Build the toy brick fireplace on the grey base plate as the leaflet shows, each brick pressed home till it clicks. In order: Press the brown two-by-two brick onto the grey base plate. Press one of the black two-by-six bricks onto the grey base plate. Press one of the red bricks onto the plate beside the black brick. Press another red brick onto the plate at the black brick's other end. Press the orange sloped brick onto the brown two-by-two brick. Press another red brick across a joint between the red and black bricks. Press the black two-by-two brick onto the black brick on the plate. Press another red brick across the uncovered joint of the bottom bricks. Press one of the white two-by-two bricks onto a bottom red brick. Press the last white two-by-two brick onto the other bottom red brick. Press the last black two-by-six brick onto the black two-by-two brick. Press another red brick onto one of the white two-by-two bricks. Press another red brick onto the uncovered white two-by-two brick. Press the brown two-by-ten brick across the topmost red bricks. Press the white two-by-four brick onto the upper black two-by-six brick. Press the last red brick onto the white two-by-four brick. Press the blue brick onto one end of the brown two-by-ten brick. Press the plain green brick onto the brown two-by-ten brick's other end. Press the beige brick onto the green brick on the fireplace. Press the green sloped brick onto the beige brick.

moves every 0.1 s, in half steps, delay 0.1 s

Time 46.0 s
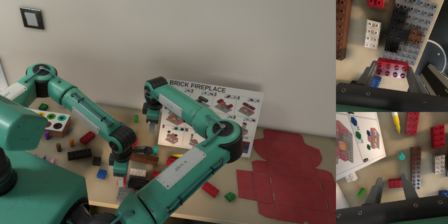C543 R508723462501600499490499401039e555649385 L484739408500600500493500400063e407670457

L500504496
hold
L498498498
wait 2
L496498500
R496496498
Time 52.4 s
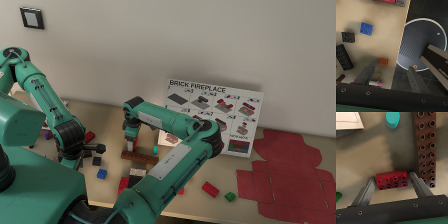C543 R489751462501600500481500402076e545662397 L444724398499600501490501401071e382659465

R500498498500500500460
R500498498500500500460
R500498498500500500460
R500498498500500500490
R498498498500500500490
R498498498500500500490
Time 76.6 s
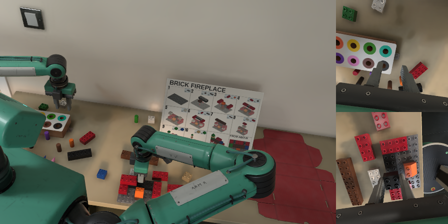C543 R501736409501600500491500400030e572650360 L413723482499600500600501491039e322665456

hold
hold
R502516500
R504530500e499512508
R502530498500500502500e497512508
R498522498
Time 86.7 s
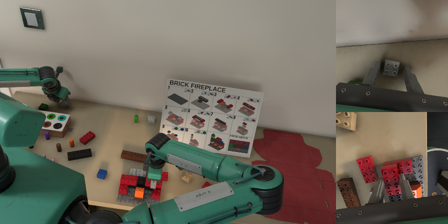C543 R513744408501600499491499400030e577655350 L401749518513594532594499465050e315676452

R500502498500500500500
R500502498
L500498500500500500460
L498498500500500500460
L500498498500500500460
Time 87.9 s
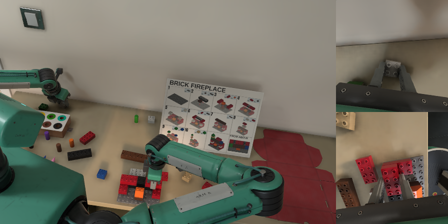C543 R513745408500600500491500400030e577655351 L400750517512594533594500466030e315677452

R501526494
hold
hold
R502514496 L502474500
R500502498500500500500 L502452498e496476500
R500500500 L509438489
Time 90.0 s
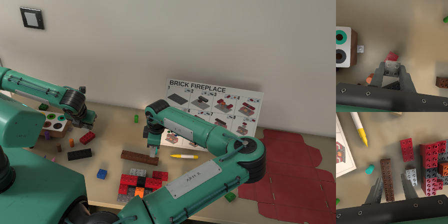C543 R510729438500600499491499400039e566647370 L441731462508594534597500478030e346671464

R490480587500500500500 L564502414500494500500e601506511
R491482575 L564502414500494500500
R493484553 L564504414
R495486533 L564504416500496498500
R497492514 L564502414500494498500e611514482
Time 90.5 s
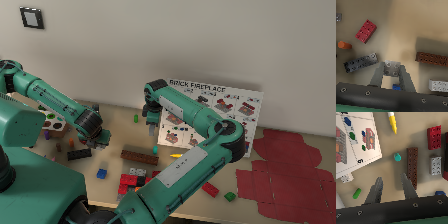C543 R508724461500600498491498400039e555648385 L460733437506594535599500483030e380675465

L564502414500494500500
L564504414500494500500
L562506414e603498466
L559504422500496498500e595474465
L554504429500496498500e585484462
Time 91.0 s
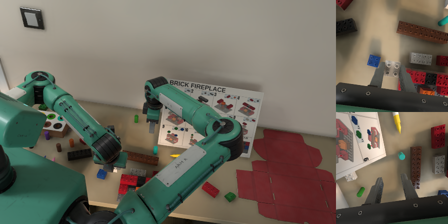C543 R508724462500600499491499400039e555648385 L478734414504593536599500488030e409675456

L535506449498496500500e556504471
L521506468
L507504485
hold
hold
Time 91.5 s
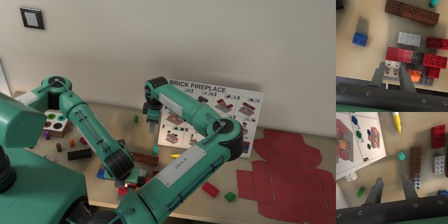C543 R508724462500600499491499400039e555648385 L485736404503594535600500491030e418676451

hold
hold
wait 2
R496496498 L496500500
hold
hold
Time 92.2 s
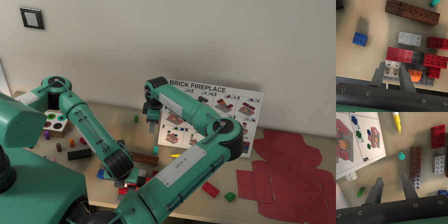C543 R508723462500600499491499400039e555647385 L485736404503594535600500491030e418676451

hold
R498498500 L498512496
L498526496
L498530498
L498522500
L498516500
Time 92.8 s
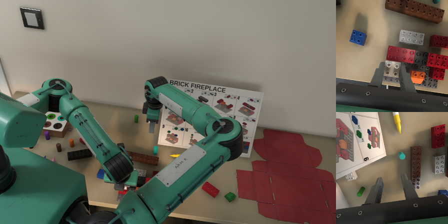C543 R508723462500600499491499400039e555647385 L485741403503594535600500491030e418679451

L498512500
hold
L498502498
hold
hold
L496508498
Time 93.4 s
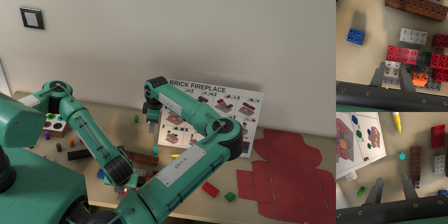C543 R508723462500600499491499400039e555647385 L485743404503594535600500491030e418680451

R498498498 L496514498498500502500
L496518500
L494516501
L494518501
hold
hold
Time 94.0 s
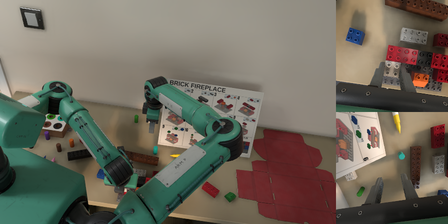C543 R508723462500600499491499400039e555648385 L485744404503594535600500491031e418681451

R497482510500500498511 L496508500
R498464524500500496500 L496502498500500500500
R498450546499498494500 L496500498
R496444565501496490500e446476543 L498500498500500500510
R495442579501496488500e431476553 L498500500500500500509
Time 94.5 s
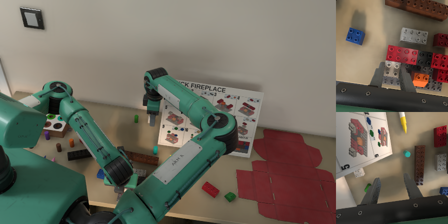C543 R509716469503600499492499400050e551645389 L485744404503594535600500491030e418681451

R494444585501496488500 L498496500
R496452587501496488500 L498484500
R498462587501494486500 L496472498
R498480583501494486500 L490464503e491476509
R497500575501496488500 L479460512e477474516
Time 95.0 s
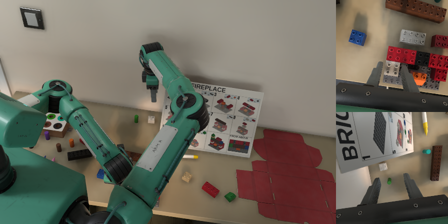C543 R508703495516599499497499400050e525643406 L484739404503594535600501491039e418678451

R497524553501498492500 L462460526e460474524
R499544530501498494500 L447464535e439476534
R499560512 L438468542
R500568502 L432468546
R500574498502500500500 L430470549
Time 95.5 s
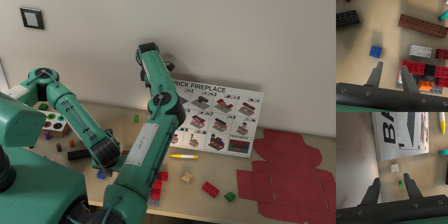C543 R508715503520598499498499400050e515653413 L470730414503594535600500490039e401672460

R500574498 L432472546
R498574496 L436474544498500502500e414476522
R498570496 L441478538
R500558496 L456482526
R500546496 L473486517
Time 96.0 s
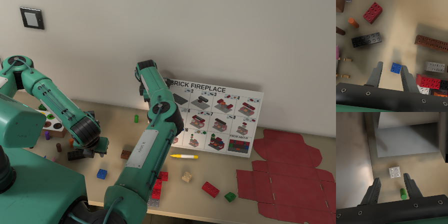C543 R508733503520598499498500400050e515662414 L455724425503594534600501490039e383667465

R500526496 L489492507
L498496500
hold
R500498496
hold
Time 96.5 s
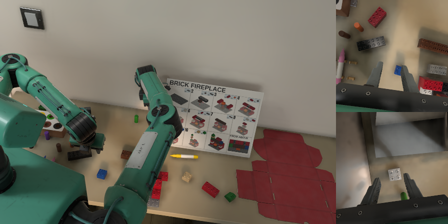C543 R508738503520598500498500400050e515665414 L453723427502594534600501490039e378666465

hold
hold
R502498496 L502498498
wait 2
L500500498
hold
R499508494
R497526490
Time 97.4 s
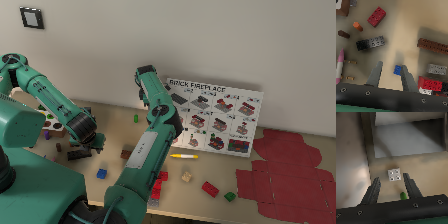C543 R508739503520598500498500400050e515665414 L453723427502594534600501490039e379666465

R499540488
R499544492
R500536496
R500526496 L500498498
R500514496
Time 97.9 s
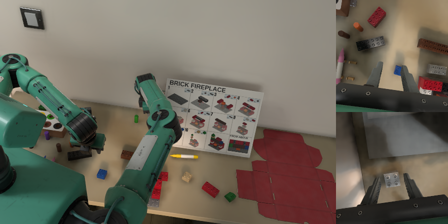C543 R508749502520598499498500400050e515671414 L453723427502594534600501490039e379666465

hold
hold
R500498498500500498460
R500498498500500498460
R500498496500500500460
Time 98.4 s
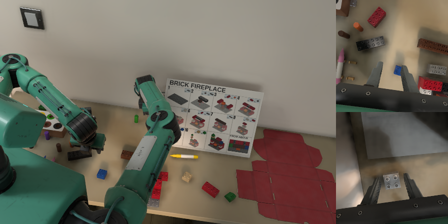C543 R508750502521598499498500400040e515672414 L453723427502594534600501490039e379666465

R500496496500500500469
hold
hold
hold
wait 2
R500476496 L498502500500504500511
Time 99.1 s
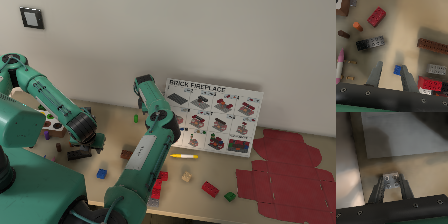C543 R508750502521598499498500400030e514672414 L453723427502594534600501490039e379666465

R500450498 L494506503498510500500
R500428498 L490510505494520501500
R500420496 L485512509492528501500
R500412498 L481514512490532501500
R500408498e496450496 L481514514490536503500
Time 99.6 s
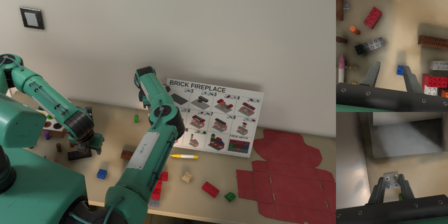C543 R508734502521598499498500400030e517661413 L451726429507596529596501474050e369668466

R500404496 L481514514490536505500
R501402494500498500500 L481516514490538505500
R501410486500494502500 L481516514490538505500
R502414476500490500500 L479516516490536505500
R506424451500482500500 L479516514491536507500
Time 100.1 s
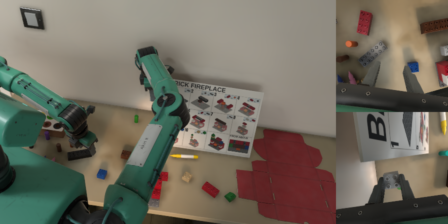C543 R508712501520598500500500400030e519649411 L446730433511598517584501445050e358670466

R508436431500472500500 L479516514493538507500
R512458415500466502500 L481516514493538509500
R512482409498462500500 L479516514493536509500e476496496
R511504407498462500500e576482437 L479516514493536509500
R509516407498462500500 L477512516495536509500
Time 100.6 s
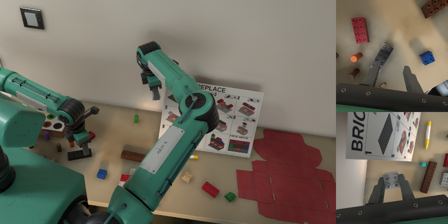C543 R510699480520598506530500404030e542635392 L440735438507600505557500418050e347670464

R509524405498460500500 L477512516495534511500
R509532405498460500500 L481514512497532508500
R509538405498460500500 L487510509499524506500
R509544405498462500500 L490506505498514504500
R509546405500462500500e554522437 L496502502
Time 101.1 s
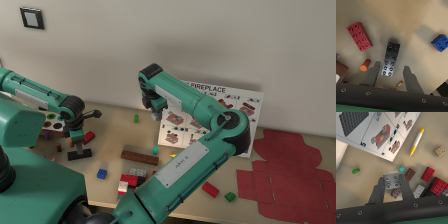C543 R512705458517598512559499419030e557635378 L436738442501600500534500406050e345670464

R509546405500462500500e550522435
R507544407498460500500e546524435
R507546407498462500500e542528436
R507546407498462500500e540528432
R509546407498462500500e538530428
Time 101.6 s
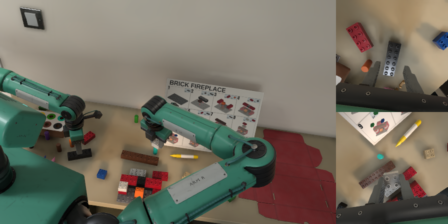C543 R514720430511598517586499449030e572643356 L435739442500600500532500405050e345671464

R509544407500462500500e533534427
R507542407500462498500e533534423
R506540411500464498500e525532425 L498500498
R507538421498468500500e520530430
R505530443498476500500
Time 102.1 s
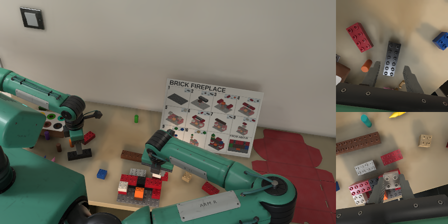C543 R516732406505598520598499482030e580652334 L435739442500600500532500405050e345671464

R503522464500486500500
R499512484500494500500
hold
hold
R498498498
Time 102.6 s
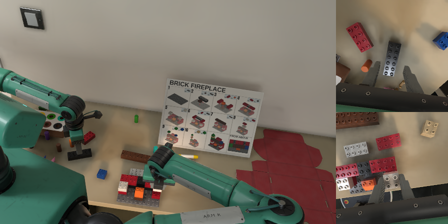C543 R516736400502598520600499491030e581654330 L435739442500600500532500405050e345671464

hold
hold
hold
R498498500 L498498498
hold
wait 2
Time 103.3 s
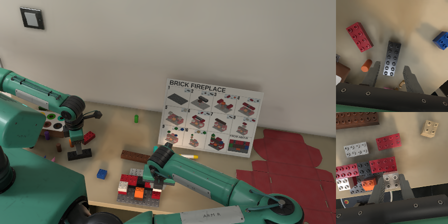C543 R516736400502598519600499491030e581654330 L435739442500600500532500405050e345671464

R498516498 L498518500
R496532496 L498538500500502500500
R496532498498500500500 L498548500
R498522500 L498544498
R498516500 L498532498
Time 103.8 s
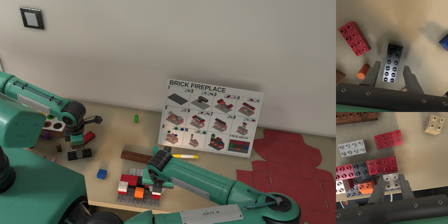C543 R516742400502598518600499491030e581657333 L435748442500600500531500405050e345676464

R498512498 L498522498
R500506498 L500510500
hold
hold
L498498498500500500460
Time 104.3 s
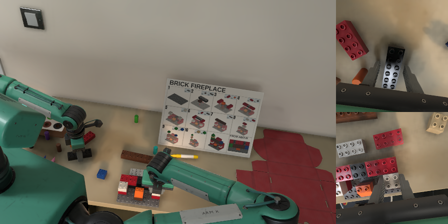C543 R516744400502598519600500491030e581657333 L435751443500600500531500405050e345677463

L498498498500500500460
L500498498500500500464
hold
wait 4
R500508498
R500514496
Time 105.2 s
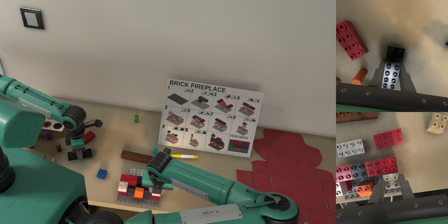C543 R516744400502598519600500491030e581658333 L435751442500600500531500405030e346677463

R500516496
R500516496498502500500
R499518494
hold
hold
R499518494496500500500
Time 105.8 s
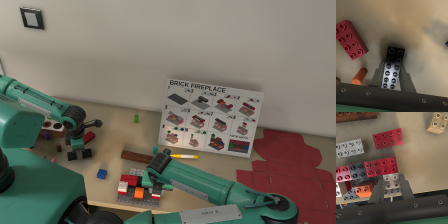C543 R516744400502598519600499491030e581658333 L435751442500600500531500405030e346678463

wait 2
R500508496498500500500 L500476500
R498502498500500500500 L502452500
R498500498 L509436493500502500500
R498500498500500500510 L523436486500504500500e525464508
R498500498500500500509 L548448475500508500500
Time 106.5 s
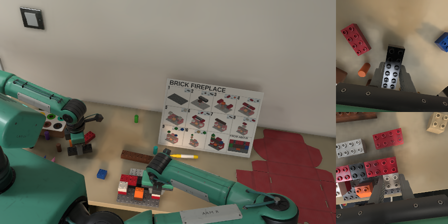C543 R516744400503598519600499491030e581658333 L438739441500600500530500405030e347672464

R498496498 L573462465500514500500
R500478498e500486496 L588476458500516500500
R502460500e499478490 L594486453500516500500
R510460501500504500500e501482484 L596492451502518500500
R524470504498508500500 L596496451502518498500
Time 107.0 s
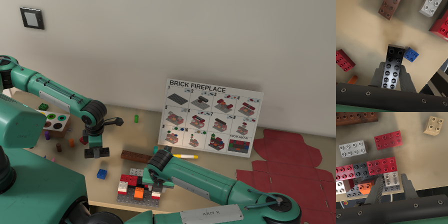C543 R516739400502598519600499490039e581656332 L458733431499600500518500402030e369669466

R549482508496516500500 L596500451500518498500
R571490511492524501540 L598502451500518500500
R586496514490528501540 L596504453500518500500e608506470
R594498515490530503533 L594504453500516498500e603502464
R594500515492530503500 L586506458500516498500
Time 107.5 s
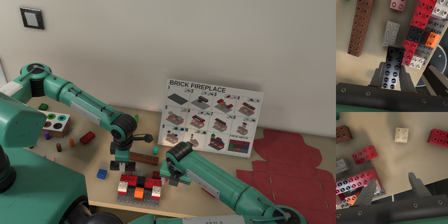C543 R537736403504599511595500468082e582655322 L487734416499600500499500400030e404670459

R596502515492530503500 L579506461502514498500
R596504517492530503500 L556504473502510498500
R594504517492530503500e499498506 L533502483500506498500
R586504516492528503500 L513500493
R576502513492526503500 L502500496500502500500
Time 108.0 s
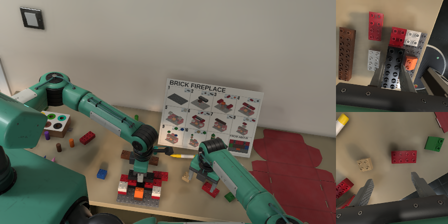C543 R560738407502600504584500446082e582657319 L501736409500600501491500400030e417672452

R557504509494520503500 L498498498
R535504505498512502500
R514500501
hold
hold
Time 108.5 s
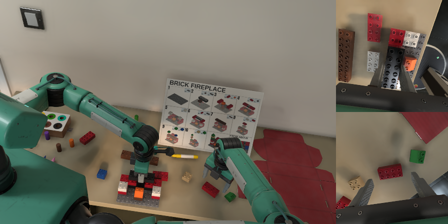C543 R571739409500600500576500436082e582657320 L501736409499600501490501400030e418672452

hold
hold
hold
L496498500
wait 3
R494518501 L498508498
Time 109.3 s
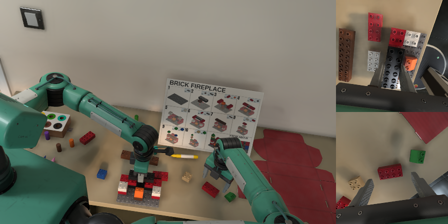C543 R571739409500600500577500436082e582657320 L501736410499600501490501400030e418672452

R492538503500498498500 L498516498500500498500
R492548503 L498518498
R494544501 L498512498
R496534498 L498506498
R498520498e501520508
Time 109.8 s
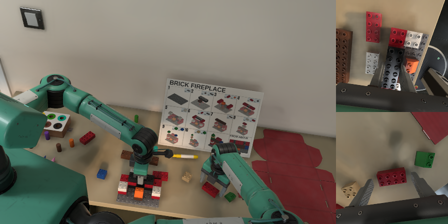C543 R570749409501600500577499436082e582660324 L501739409500600501490501400030e417674452

R498508500e500514504
hold
hold
R498496498500500500460
R498498498500500500460
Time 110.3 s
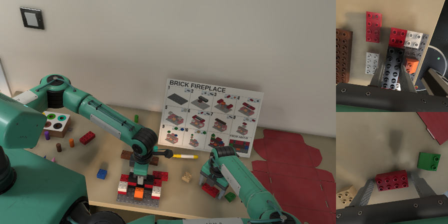C543 R570751409501600500577499436082e582662324 L501739409500600501490501400030e417674452

R498498498500500500460
R498498498500500500460
R498498498500500500490
R498498500500500500490
R498498500500500500490
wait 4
L496510498
L494520501
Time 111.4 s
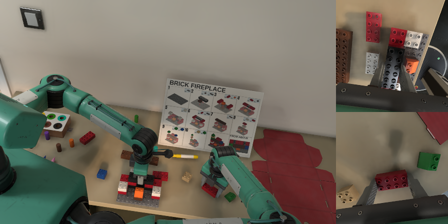C543 R570751409500600500577500436062e582662324 L501739409500600501490501400030e417674452

L492526501500500502500e502510498
L492532501e502510498
R500498500 L492530501
hold
hold
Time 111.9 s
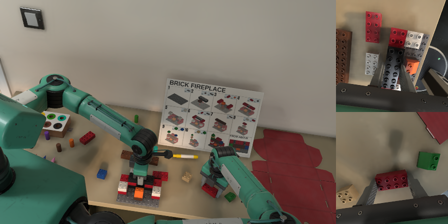C543 R570751409500600500577500436062e582661324 L501740409501600501490501400031e417674452

L494514501500500502500
L496502498500500500500
L496500498
R498494498 L498500498500500500510
R498474498 L498500498500500500509
R496452498 L498496498
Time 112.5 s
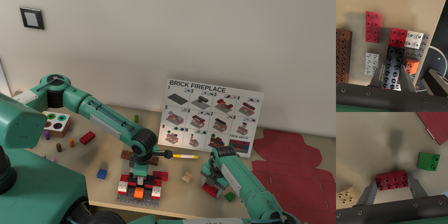C543 R570751409500600500577500436062e582661323 L501740410501600501490501400041e417674452

R488436497500508500500 L496482498
R476434496500516500500 L496470500
R457444494500526500500 L489462509500502500500
R439458492500534500500 L476462518500506500500
R427468493500536500500 L457472534500510500500
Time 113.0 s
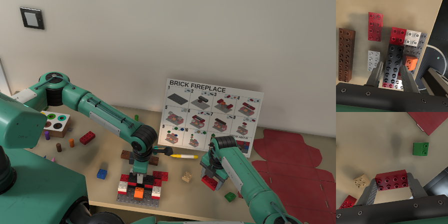C543 R565737409501600500569500428062e582658320 L500735410500600501490501401039e416672453

R419476491500536500500e498484518 L439482552500514500537
R417484490500536502500 L426492563500516500500
R415486490500538502500 L418498568500518500500e407490535
R417490490498538502500 L416504568500520500500
R419494489498538500500 L418506568500520500500
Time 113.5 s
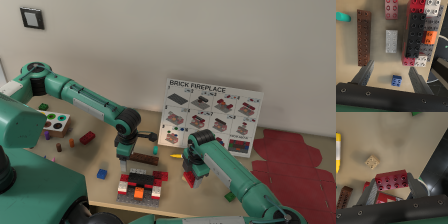C543 R543731406501600500537500407062e581655326 L482731427501600500475501403076e392668463

R419498489500538500500 L418510570500518500500
R419498489500536502500e492488545 L416512570500518502500
R423500489500536502500 L416514568500518502500
R429502491500536500500 L416514570500520502500
R449504493500530500500 L416514570500520500500e411502498
